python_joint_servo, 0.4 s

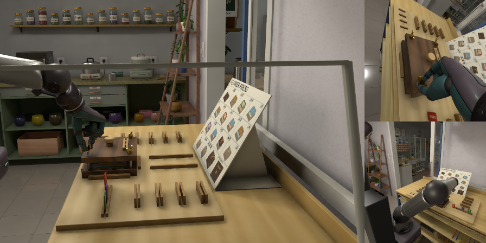R joints 89 45 86 105 -14 54 -60, 453 -91 111, 0 0 -100, 56 83 0, 2, tips 16 35 124, 16 59 126, 6 45 63, -10 43 56, -22 42 51. Torso joints 635. Base. Camera 616 -1172 427, 10 97 -23, 99 -11 -1
arm.servo_j([1.552, 0.787, 1.508, 1.834, -0.249, 0.947, -1.051])
arm.gripper.move(0.002)
arm.move_thumb(0.016, 0.035, 0.124)
arm.move_index(0.016, 0.059, 0.126)
arm.move_middle(0.006, 0.045, 0.063)
arm.move_ring(-0.010, 0.043, 0.056)
arm.move_little(-0.022, 0.042, 0.051)
torso.move(0.635)
base.move(0.000, 0.000, 0.000)

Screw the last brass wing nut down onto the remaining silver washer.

arm.servo_j([1.542, 0.798, 1.496, 1.836, -0.257, 0.943, -1.062])
arm.gripper.move(0.000)
arm.move_thumb(0.016, 0.048, 0.120)
arm.move_index(0.018, 0.045, 0.121)
arm.move_little(-0.021, 0.041, 0.051)
